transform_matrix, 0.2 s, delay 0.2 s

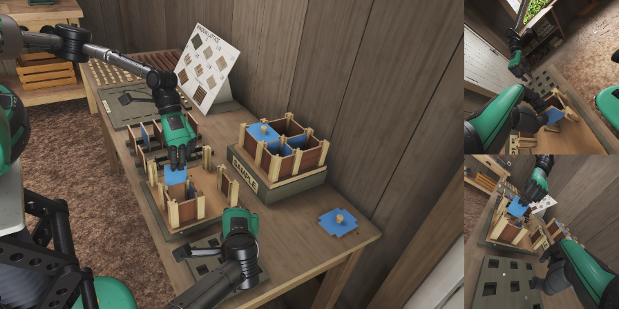R 442 -254 112, 18 30 -94, 46 82 35, 19, tips 15 23 125, 15 71 125, 6 43 74, -10 41 66, -21 39 59. L 401 -17 161, 0 -3 -100, 2 100 -3, 1, tips 15 -39 124, 24 -54 125, 7 -55 126, -10 -43 56, -22 -42 51. Base. Camera 190 -638 703, 42 67 -61, 87 -48 6
right matrix: -0.868 0.463 0.181 0.442 0.497 0.816 0.295 -0.254 -0.011 0.346 -0.938 0.112; gripper: 0.019; thumb: 0.015 0.023 0.125; index: 0.015 0.071 0.125; middle: 0.006 0.043 0.074; ring: -0.010 0.041 0.066; little: -0.021 0.039 0.059
left matrix: -1.000 0.018 0.001 0.401 0.018 0.999 -0.032 -0.017 -0.002 -0.032 -1.000 0.161; gripper: 0.001; thumb: 0.015 -0.039 0.124; index: 0.024 -0.054 0.125; middle: 0.007 -0.055 0.126; ring: -0.010 -0.043 0.056; little: -0.022 -0.042 0.051
base: 0.000 0.000 0.000

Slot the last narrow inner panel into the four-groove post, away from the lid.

right middle: 0.006 0.044 0.075; little: -0.022 0.040 0.059
left matrix: -1.000 0.006 0.027 0.401 0.005 1.000 -0.030 -0.018 -0.027 -0.030 -0.999 0.148; gripper: 0.000; thumb: 0.017 -0.053 0.119; index: 0.022 -0.047 0.121; middle: 0.006 -0.048 0.122; ring: -0.010 -0.043 0.055
